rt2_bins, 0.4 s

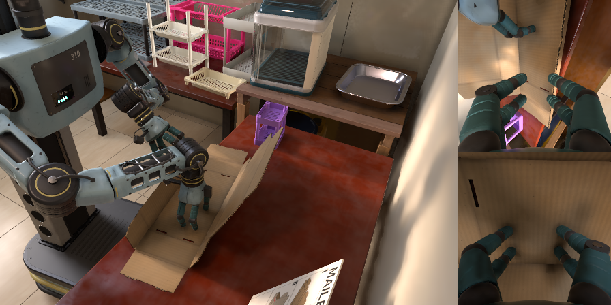R 502 -62 627, 0 0 -100, -2 100 0, 61, tips 19 -38 131, 19 39 131, -19 39 131, -19 -38 131. L 385 71 720, 67 0 -74, -74 -1 -67, 28, tips 19 26 131, 19 -18 131, -19 -20 131, -19 27 131. Base. Camera 796 -640 1352, -25 75 -61, 94 34 2

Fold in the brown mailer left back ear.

0 128 128 128 128 128 128 149 128 128 128 128 127 129 128 127 128 128 128 128 152 171 131 128 128 128 225 128 122 128 128 133 128 128 132 128 128 128 128 128 128 128
